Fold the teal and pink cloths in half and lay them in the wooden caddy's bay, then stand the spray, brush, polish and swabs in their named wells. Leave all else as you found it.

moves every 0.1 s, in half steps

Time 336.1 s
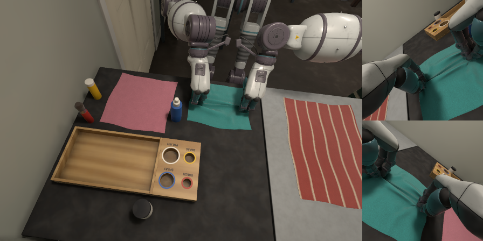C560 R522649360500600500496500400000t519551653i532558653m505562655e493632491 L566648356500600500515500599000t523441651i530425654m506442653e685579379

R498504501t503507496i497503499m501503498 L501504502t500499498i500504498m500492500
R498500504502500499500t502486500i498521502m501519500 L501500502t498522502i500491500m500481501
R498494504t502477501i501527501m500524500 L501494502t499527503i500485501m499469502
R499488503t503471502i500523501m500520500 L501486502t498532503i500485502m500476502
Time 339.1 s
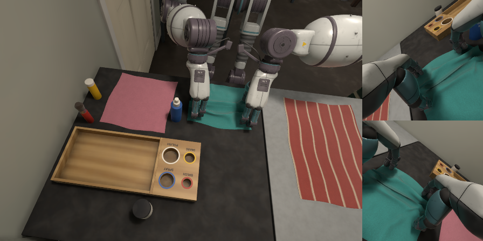C560 R520648355500600510496510401083t521506653i530610654m505609654e493632479 L566647348501600509515491598083t521493653i530391655m506391654e684575376

R500508500 L500508500
hold
R500506500502500499500 L500504500502500499500
R500506500m501502501 Lm500499500
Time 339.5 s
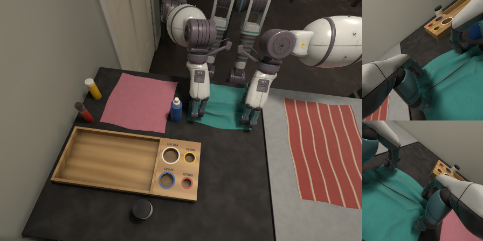C560 R520648355500600509496509400082t521506653i530609654m505609654e493632479 L566648348501600508515492599083t521493653i530391655m506391654e684576376

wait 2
Li500499500m501499501
R500504500
Rm501503501
L502502499503500501500
hold
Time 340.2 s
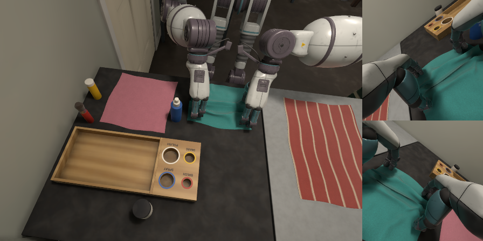C560 R520648355500600509496509400083t521506653i530610654m506609654e493632479 L566647348501600509514491599083t521494653i530390655m506391655e684576376

R502504499m500503501 L501504497m500498500
R501504490 L499504491
R500504481 L496504483
R497506473 L498504478i500499500
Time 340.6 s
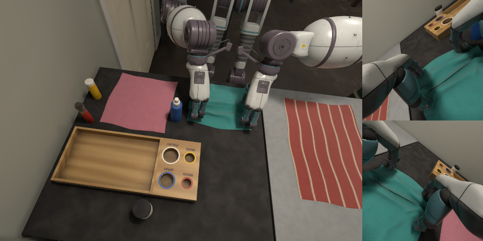C560 R520648353500600509496509400082t521506653i530610654m506607655e494632478 L565648347501600509515491599082t521494653i530392655m506391654e684576375

R498506471m500506500 L498504475
R497506473 L500504474
R497506473m500508501 L498504475m500497501
R496506472 L499506477i500497500
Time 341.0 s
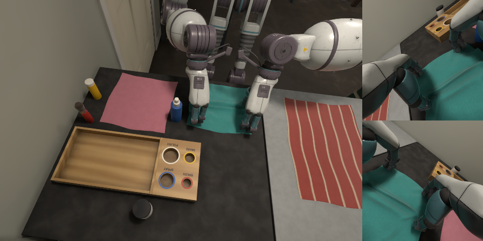C560 R520648348500600509496509400082t521506653i530609655m506608654e494632473 L565648343501600509515491599082t521494653i530392655m506391654e683575375

R496506472m499508501 L499506477i500496499
R497506473 L499506477m500495500
R497506473i500502500m499509501 L499506477
R497508481 L499504484i500498500m500493501
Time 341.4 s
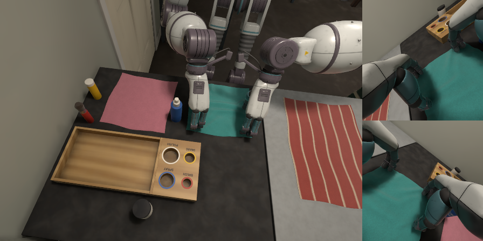C560 R519648343500600509496509400082t521506653i530609655m506608654e494631468 L565648339501600509514491599083t521494653i530389654m506393654e682575374

Rm500509501 L501504490i500500501m500492501
Rm500510501 Li500501501
Lm499492501
Rm500511501 Li500502500
R498506497
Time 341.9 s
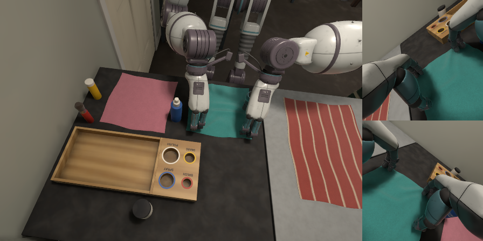C560 R519648343500600509496509400083t521506653i530610655m506608654e494631467 L564648338501600509515491599083t521494653i530390655m506391654e682575374

R499496498 L502496499
R498482501m499511501 L501482502m500493501
R499478517497500499500 L499476517497500499500
R503484541493500500500i500499500m500495499 L500482540491502501500m500503499
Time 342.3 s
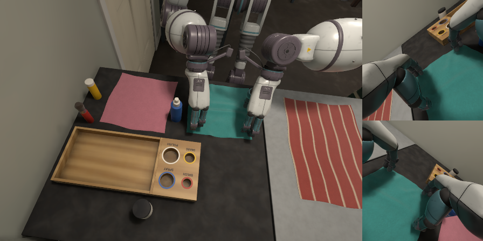C560 R519645344501600507496507400088t521506653i530610655m505619655e494631468 L564644340501600507515492599086t521494653i530391655m506384655e683574374

R504498562490500499500m500491499 L501496561489502502500m500505499e511510514
R503500564488498500500 L501502564487502501500m500505499
R503514546491498501500m500496500 L500514545
R502530522 L500530522497502499500
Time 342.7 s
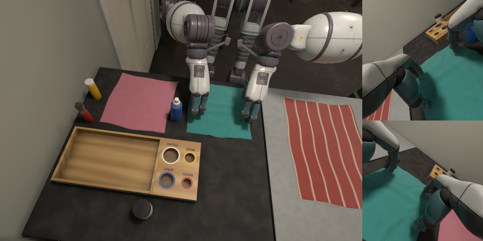C560 R520645355500600500497500400084t521506653i530610655m505610654e493632483 L565645350500600500516500599084t521494653i530391655m506389654e685577377

R500528504 L500528504
R500516500 L500514500
L500502500
hold
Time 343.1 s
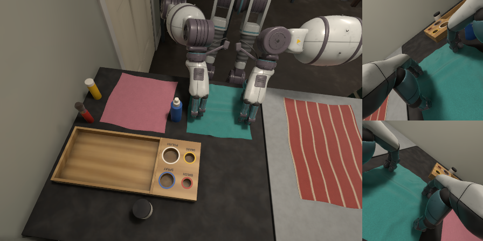C560 R520649355500600500497500400083t521506653i530610655m505610654e493632485 L565648351500600500516500599083t521494653i530391655m506390654e685579378

hold
hold
Rm501500500
R500504500 L500504500
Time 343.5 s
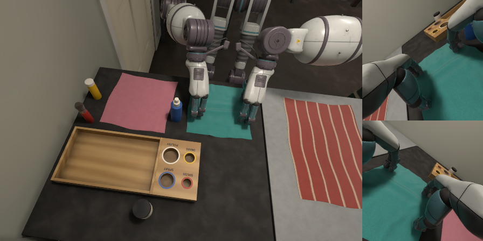C560 R520649355500600500497500400083t521506653i530610655m506610654e493632486 L565648351500600500516500599083t521494653i530391655m506390654e685579378

R500506500 L500506500
R500508500 L500508500
L500508500
hold
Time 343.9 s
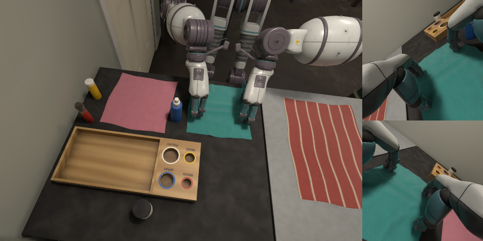C560 R520649355500600500497500400083t521506653i530610655m506609654e493632486 L565649351500600500516500599083t521494653i530391655m506390654e684579378

Li500499500
R501506502502500499500m500501501 L500508500500500500500t501500500
R501508502500500500500 Lm501501501
L501506502
hold
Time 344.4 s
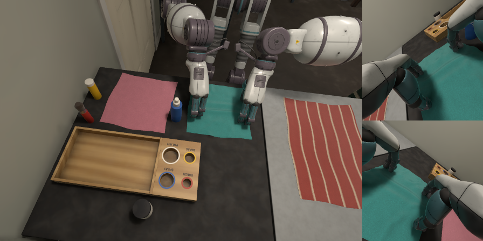C560 R520649355499600499497499400083t521506653i530610655m506610654e493632487 L565649351500600499516501599084t521494653i530390655m506390654e684579378

R500506500 L500506500
hold
Lt501500501
Rm499501500
hold
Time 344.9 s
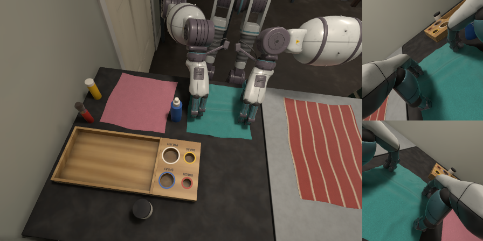C560 R520649355500600499497499400083t521506653i530610655m506610654e493632487 L565649351500600499516501599084t521494654i530390655m506390655e684579378

Lt501501500
R500506500t500503500i500497500m500498500 Lt501496500i500503500m500502500
R499506503500502500500t500505500i500495500m500495500 L500506504t501486500i500509500m500505500
R500506504498502501500t500506500i500495500 L500506507500500500500t501475499i500516500m500509499
R502506506i500495500m500495500 L500506507t502472498i500516499m500511499
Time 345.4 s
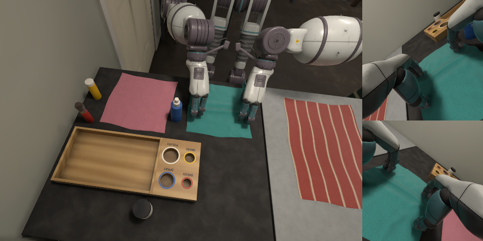C560 R520649356499600499496499400079t521508653i530606655m506608654e493632487 L565649351500600499516500599077t521491654i530396655m506392655e684579379

R502508506t501506500i500495500m500495500 L500506504t502472496i500515498m500511498
R499508506t501505500i500495500m500495500 L501506502t502475495i500515498m500513499
R499508506t501505500i500495500m500495500 L502506503t501481496i500514498m500514499
R500508507t501505500i500495500m500495500 L502504506t501487497i500513498m500513499
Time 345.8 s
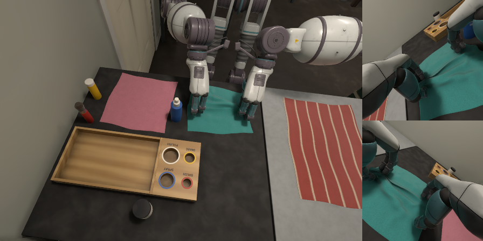C560 R520649357499600499496499400068t521512653i530599655m506602654e493632488 L565649353500600499516501599023t523457649i530417653m506410653e685580379

R501506509t501506500i500495500m500495500 L501504509t501490498i500512498m500511499
R501506509i500495500m500495500 L500506507t501492498i500511498m500509499
R502506506t501505501i500495500m500495500 L500504507t500493498i500509498m500508499
R502508506t501504501i500495500m500495500 L502504506t500493498i500508498m500507499
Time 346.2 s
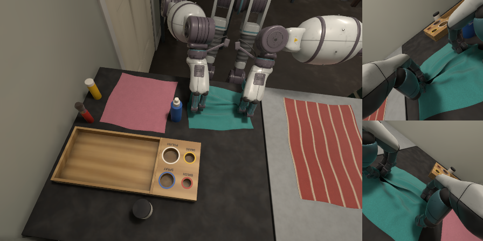C560 R520649358499600499496499400058t521517653i530595655m506597654e493632490 L565649354500600499516501599003t524447647i530427651m506422652e685580380

R502508506t501504500i500495500m500495500 L502506506t500493498i500509498m500506500
R500508507t501504500i500495500m500495500 L501506509t500492498m500505500
R502506506499500498500t501504500i500495500m500495500 Lt500491497i499511497m500504500
R502506506t501504500i500495500m500495500 L500508512t501490497i499513496m500505499
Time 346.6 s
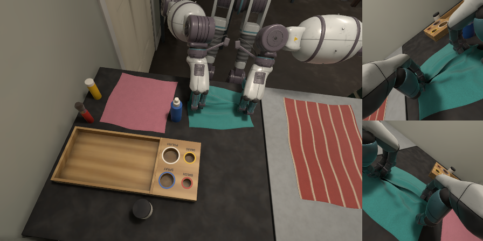C560 R521649360499600499496499400047t520522653i530588655m506590654e493631491 L565649355500600498516502599000t523446648i530427653m506429652e685581380

R502506506t501504500i500494500m500495500 L500508512i499514496
R501508509t501504500i500494500m500495500 L501508513t501490496m500504499
R501506509t501504500i500494499m500495500 L502508511t501489496i500516495m500504499
R501508509t501505500i500498499m500495500 L502508511t501488496
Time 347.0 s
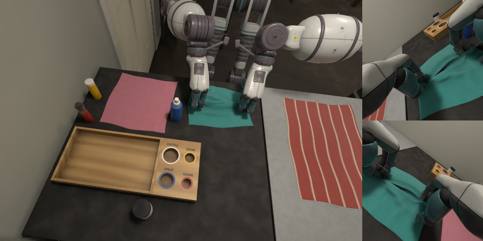C560 R521649361500600498496498400038t520526653i530585655m506584654e493631493 L565649356500600498516502599000t523446649i530427653m506431652e685581381

R501508509t501504500m500495500 L502508511m500504499
R502506506t502503501m500495500 L501508513t501487495i499517494m500504499
R502506506t502503501m500495500 L501508513m501505499
R503506508t501503501m500494500 L500508512t501487495i499518494
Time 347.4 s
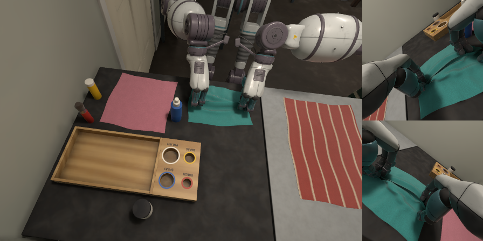C560 R521649362500600499496499400029t520532653i530584654m506578655e493631494 L565649357500600498516502599000t523445649i529427654m506432652e685582381

R503506508t501504500m500494499 L502508511
R503506508t501505500m500494499 L500508512t501486494m500505498
R503506508t502505500m500494499 L500506512t501485494i500519493
R500506507m500495500 L500506512m500505498
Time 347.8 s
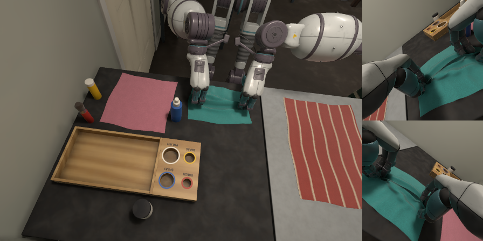C560 R521649364500600499496498400021t519537653i530584654m506573654e493631495 L565649359500600498516502599000t523446650i530428654m506433652e685582381

R500506507t502504500m500495500 L502508511
R501506509t501504500m500499500 L502508511t501484493m500505498
R501508509t501505500m500500499 L500506512
R501508509t500504500 L501506513
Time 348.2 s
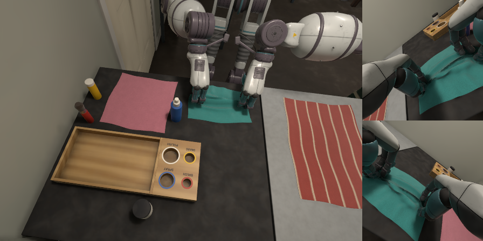C560 R521649365499600498496498400017t521541653i530584654m505573655e493631497 L566649360500600498516502599000t523446650i531429654m506434653e686582382

R501508509t500504500 L500508512m501505498
Rt500504500m500499500
Rt500504500
hold
Rt500505500
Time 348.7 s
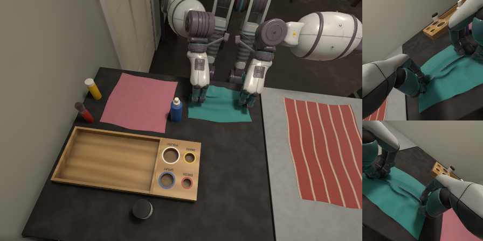C560 R521649366499600498496498400013t521546654i530585654m505575655e493631497 L566649361500600498516502599000t523446650i531429654m506434653e686583382

hold
Rt501506499
R500508500t501507499
R500506500
Rt500506499 L500506504
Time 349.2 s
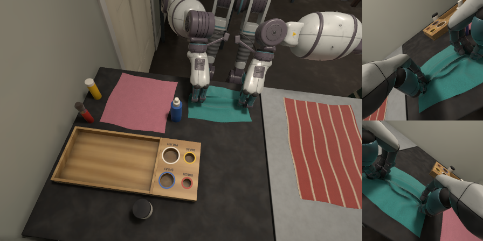C560 R521649366500600498496498400009t521550654i530585654m505574655e493631497 L566649361500600498516502599000t523446650i531429654m506434653e686583382

Rt500506498i500497500m501497499
Rt501515494i500491498m501493497
Rt503523490i500485496m501490496
Rt503522490i500486496m500490496
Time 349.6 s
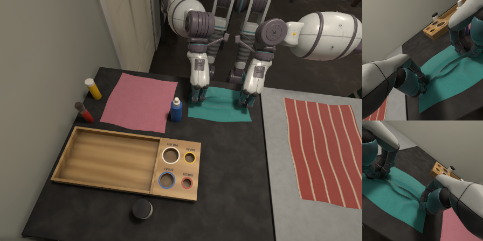C560 R521649366500600498496498400000t522559651i530578653m506573654e493631497 L566649361500600499516501599000t523446650i531429654m506434653e686583382

hold
hold
R501502502 L499504503
R501492502 L499494503
R500478500 L499480503
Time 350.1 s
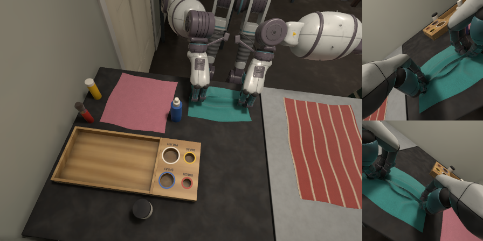C560 R521649366500600498496498400000t522560650i530578653m505571654e493631497 L566648361500600499516501599000t523446650i531429654m506434653e686583382

R500464500i500489497 L500466500
R500462500 L499460498
R500464500 L500462500e499484487
R500468500 L500468500
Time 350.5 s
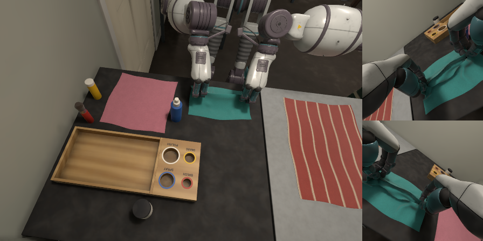C560 R521641366500600498496498400000t522560650i530578653m505571654e492631494 L566641361500600499516501599000t523446650i531429654m506434653e686580380

R498482501 L500482500
R500494500
hold
hold
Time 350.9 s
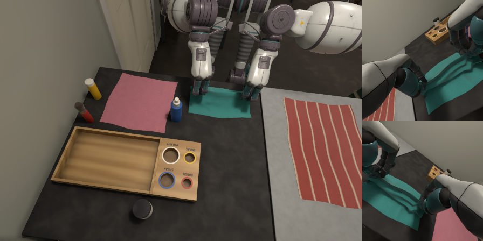C560 R521638366500600498496498400000t522560650i530578653m505570654e492631493 L566638361500600499516501599000t523446650i531429654m506434653e686579379

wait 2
R498490494 L498488494
R497476485 L497476485
R495458474 L497458473502498499500
R496448467503500501500 L496448467e495474477
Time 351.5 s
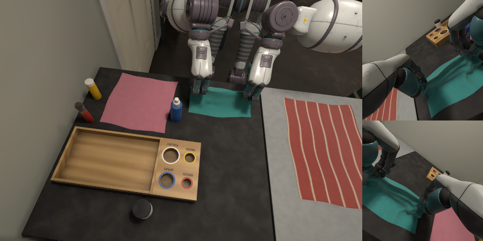C560 R521635364500600498496498400000t522560650i530578653m505570654e492632487 L565635359500600499516501599000t523446650i531429654m506434653e686577378

R496434460 L494434461e496464472
R495430456 L495430456e497462473
R495428456502502499500 L497428454503500501500e497462473
R494428454 L494428454e494462473
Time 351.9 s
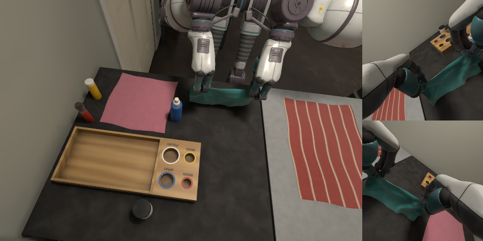C560 R520620354500600499496499400000t522560650i530578653m505570654e492631469 L564620350501600500516500599000t523446650i531429654m506434653e685570372

R494432449 L493434448e493464474
R492440439 L492440439e491466475
R492456424503500501500e476468404 L492456422e490470478
R489470409e458458406 L489470409e487474480
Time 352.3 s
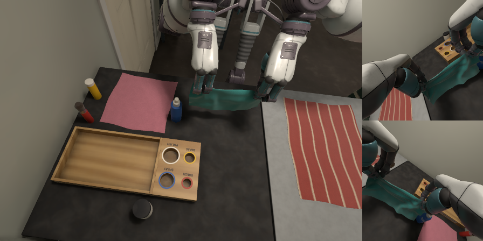C560 R518607342500600500495500400000t523560650i530578653m505570654e491626449 L563607337501600501516499599000t523446650i531429654m506434653e683563367

R484482401e468460416 L486484400e483480480
R477496401499502498500 L478496400e474488478
R460502412497504499500 L460502409500504500500e457496473
R436502427497508499500 L437500424498508501500e440498470
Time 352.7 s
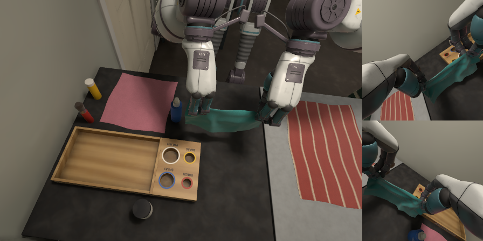C560 R514605322500600502494502400000t523560650i530578653m505570654e486619434 L558605317501600502517498599000t523446650i531429654m506434653e676560362

R412502452497514499500 L413500454498514501500e427502468
R398502478497518499500 L399500477498518501500e421504470
R392502495498522501500 L394502494498522501500e421506473
R394500502498522501500 L392500503498522501500e418504476
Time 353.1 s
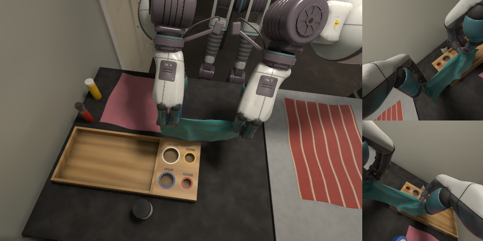C560 R494605316500600501482501402000t523560650i530578653m505570654e480616432 L539606310501600502528498596000t523446650i531429654m506434653e660560355

R394500502498522501500 L393500504498522501500e418504479
R394502502498522501500 L392502503499522503500e417502482
R394502502498522501500 L392506503499522503500e418502484
R394500502501520502500 L392502503498520501500e416498488
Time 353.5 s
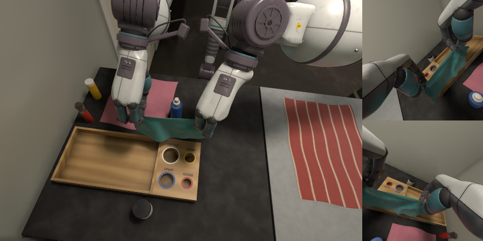C560 R472605316501600500467500406000t523560650i530578653m505570654e474614435 L517606310501600502543498590000t523446650i531429654m506434653e643560351

R395500503501514502500i499489496 L395502503498514501500e411498491
R398500501498508501500 L398500504498508501500e409498495
R408504502498504501500 L408504505e416502499
R420502501 L419504504498502501500e426500503
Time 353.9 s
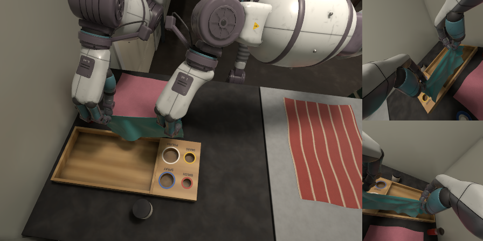C560 R452606316500600501460501408000t523561650i530578653m505570654e466611437 L496605311501600502549498587000t523446650i531429654m506434653e624559350

R436500503 L436504503e440500503
R449502502 L448506505e450500504
R453506504 L454508506
R453502504 L453504504
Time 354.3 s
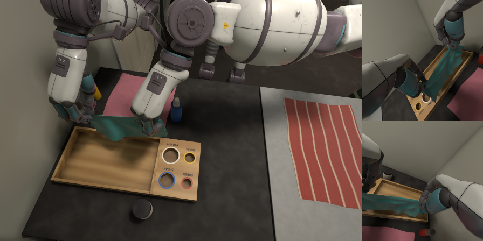C560 R441606317500600501460501408000t523561650i530578653m505570654e461609438 L486606311501600502549498587000t523446650i531429654m506434653e612559350

R454506506 L451508505
R454510506 L454510506
R458508505 L459508507
R466504503 L467504504
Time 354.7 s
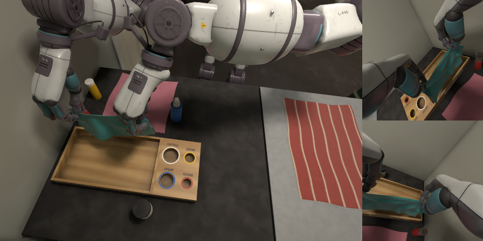C560 R431607318500600500460500408000t522561650i530578653m505570654e458607440 L476608312501600501549498587000t523446650i531429654m506434653e603559352

R482502502 L482504502
R494500502
hold
R500500500
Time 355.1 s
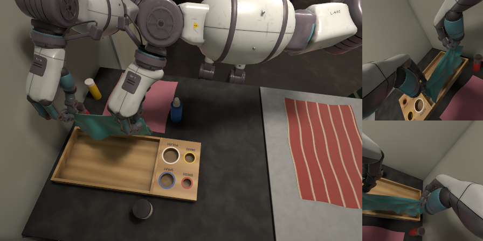C560 R428608318500600500460500408000t522561650i530578653m505570654e457607441 L472608313501600501549499587000t523446650i531429654m506434653e600559353

hold
hold
hold
hold
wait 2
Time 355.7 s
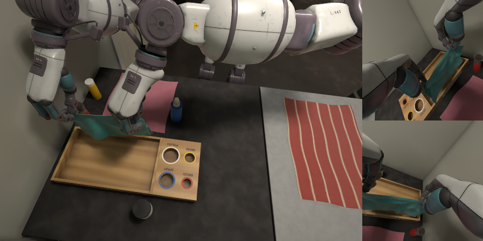C560 R428608318500600500460500408000t522561650i530578653m505570654e457607441 L473608313500600501549499587000t523446650i531429654m506434653e600560353

hold
R498504489 L498502489
R497508481 L497506481e496494498
R495512474 L495510474498500501500e496494498
R495516474498500501500 L497514476
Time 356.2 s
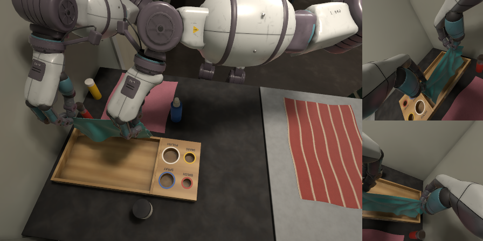C560 R427609315500600500460500408000t522561650i530578653m505570654e457606438 L472609310500600501549499587000t523446650i531429654m506434653e600559352

R497522485 L499520487
R502528499 L500526500
R502530511 L500528512
R501530516500500500500 L503526515
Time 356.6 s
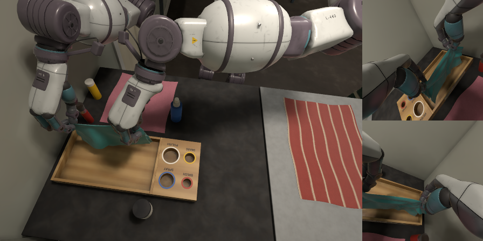C560 R427614314500600500460500408000t522561650i530578653m505570654e459608439 L472614309500600500549500587000t523446650i531429654m506434653e599561353

R500530514500496500500 L501526513498496501500
R501530509500492500500 L501530509500492500500
R500534500502488499500 L499532503500488500500
R498536494502484499500 L498532494500484500500
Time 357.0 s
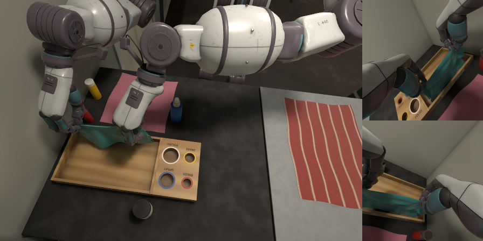C560 R427621316500600500465500406000t522561650i530578653m505570654e459609443 L472620310500600500545500589000t523446650i531429654m506434653e599565355

R499536487500482500500 L499534487500482500500e480508510
R497534481499484498500t502518492 L499532479500484500500
R498532471499484498500 L498532471499484498500
R497534462500482500500 L496536464499484498500e468494506
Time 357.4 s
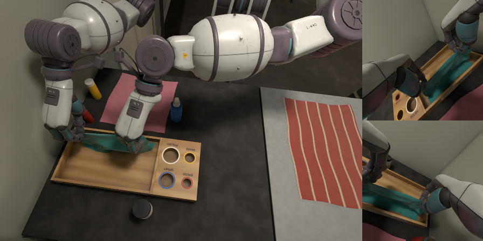C560 R427628312500600501476501403000t522561650i530578653m505570654e458608442 L472627306500600500534500594000t523446650i531429654m506434653e594566358

R495538458498484501500 L495538458498486501500e468480502
R494538457498490501500 L494536454498488501500t501483493e469482503
R496536457 L495536458
R497536462 L497536462m500505498
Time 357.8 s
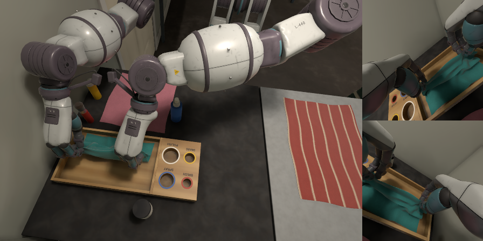C560 R426636303500600501484501401000t522561650i530578653m505571654e459605435 L470635298500600501526499597000t523446650i531429654m506434653e587564359

R496530464 L496530464i498518493
R497526469 L497526469
R498528471 L497528473
R496528472 L497528473498502501500m500505498
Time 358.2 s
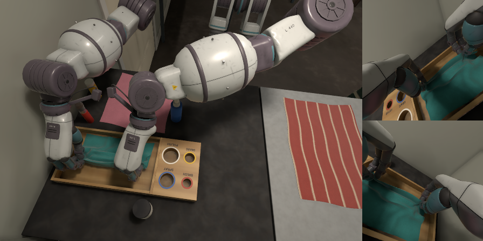C560 R425642296500600501484501401000t522561650i530578653m505571654e461603429 L470641291500600501526499597000t522446650i529429655m506434653e582565361

R497522473 L497524473
R499520479 L498520478
R500512488 L499512487i500519493
hold
